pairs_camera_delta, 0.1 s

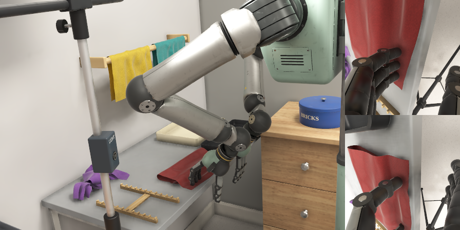R 188 178 1434, -47 66 58, 69 69 -22, 72, tips 0 -9 143, 23 81 144, 0 80 144, -23 80 144. L 93 228 1307, -47 66 59, 70 68 -20, 79, tips 0 86 140, 23 -11 147, 0 -11 147, -23 -11 147. Base. Camera 1393, -9 -95 -31

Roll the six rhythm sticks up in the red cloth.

R: position x=+2 y=+2 z=-1 rotation rx=-0.1 ry=+0.0 rz=-0.1 grip=-1 thumb thumb_x=+0 thumb_y=+1 thumb_z=-1 index index_x=+0 index_y=+0 index_z=+0 middle middle_x=+0 middle_y=+0 middle_z=+0 ring ring_x=+0 ring_y=-1 ring_z=+0 | L: position x=+4 y=+2 z=-2 rotation rx=-0.2 ry=+0.1 rz=-0.1 grip=-1 thumb thumb_x=+0 thumb_y=+0 thumb_z=+0 index index_x=+0 index_y=+0 index_z=+0 middle middle_x=+0 middle_y=+1 middle_z=+0 ring ring_x=+0 ring_y=+1 ring_z=+0 | base forward=+0 left=+0 turn_left=+0.0
